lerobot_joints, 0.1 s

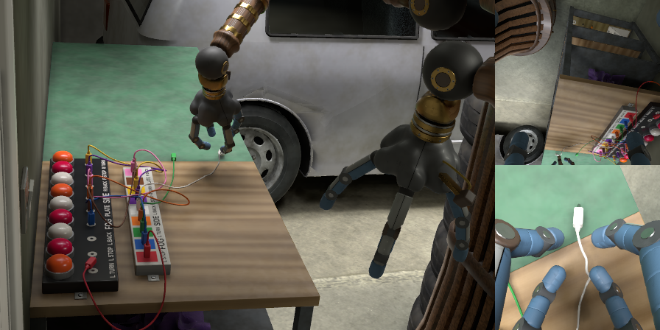R joints 67 97 -127 112 74 -78 -61, 499 -546 74, -19 -39 -90, -36 88 -31, 48, tips 0 -33 179, 34 0 179, 0 34 179, -33 0 179. L joints 99 97 -84 143 -74 78 102, 396 368 322, 5 -20 -98, 53 83 -15, 195, tips 0 110 179, 110 0 179, 0 -110 179, -110 0 179. Torso joints 450. Base. Camera 892 1336 885, -23 -88 -42, -97 21 10
{"right_j1.pos": 66.7, "right_j2.pos": 97.4, "right_j3.pos": -126.7, "right_j4.pos": 111.7, "right_j5.pos": 74.3, "right_j6.pos": -77.9, "right_j7.pos": -60.8, "right_grip.pos": 24, "right_thumb_x.pos": 0.0, "right_thumb_y.pos": -33.3, "right_thumb_z.pos": 178.8, "right_index_x.pos": 33.6, "right_index_y.pos": 0.2, "right_index_z.pos": 178.8, "right_middle_x.pos": 0.1, "right_middle_y.pos": 33.8, "right_middle_z.pos": 178.6, "right_ring_x.pos": -33.1, "right_ring_y.pos": 0.0, "right_ring_z.pos": 178.5, "left_j1.pos": 98.5, "left_j2.pos": 97.2, "left_j3.pos": -83.8, "left_j4.pos": 143.1, "left_j5.pos": -74.4, "left_j6.pos": 77.7, "left_j7.pos": 102.2, "left_grip.pos": 100, "left_thumb_x.pos": 0.0, "left_thumb_y.pos": 109.8, "left_thumb_z.pos": 178.8, "left_index_x.pos": 109.8, "left_index_y.pos": 0.0, "left_index_z.pos": 178.8, "left_middle_x.pos": 0.0, "left_middle_y.pos": -109.8, "left_middle_z.pos": 178.8, "left_ring_x.pos": -109.8, "left_ring_y.pos": 0.0, "left_ring_z.pos": 178.8, "t1.pos": 450.3, "forward.pos": 0.0, "left.pos": 0.0, "turn_left.pos": 0.0}

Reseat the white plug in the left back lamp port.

{"right_j1.pos": 75.0, "right_j2.pos": 97.2, "right_j3.pos": -126.5, "right_j4.pos": 111.3, "right_j5.pos": 74.3, "right_j6.pos": -70.3, "right_j7.pos": -66.8, "right_grip.pos": 25, "right_thumb_x.pos": 0.0, "right_thumb_y.pos": -33.5, "right_thumb_z.pos": 178.9, "right_index_x.pos": 34.2, "right_index_y.pos": 0.2, "right_index_z.pos": 178.9, "right_middle_x.pos": 0.1, "right_middle_y.pos": 34.1, "right_middle_z.pos": 178.7, "right_ring_x.pos": -33.4, "right_ring_y.pos": -0.1, "right_ring_z.pos": 178.7, "left_j1.pos": 98.6, "left_j2.pos": 97.2, "left_j3.pos": -83.8, "left_j4.pos": 143.1, "left_j5.pos": -74.4, "left_j6.pos": 77.7, "left_j7.pos": 102.2, "left_grip.pos": 100, "left_thumb_x.pos": 0.0, "left_thumb_y.pos": 109.8, "left_thumb_z.pos": 178.8, "left_index_x.pos": 109.9, "left_index_y.pos": 0.0, "left_index_z.pos": 178.8, "left_middle_x.pos": 0.0, "left_middle_y.pos": -109.9, "left_middle_z.pos": 178.8, "left_ring_x.pos": -109.8, "left_ring_y.pos": 0.0, "left_ring_z.pos": 178.8, "t1.pos": 450.0, "forward.pos": 0.3, "left.pos": 0.2, "turn_left.pos": 0.0}
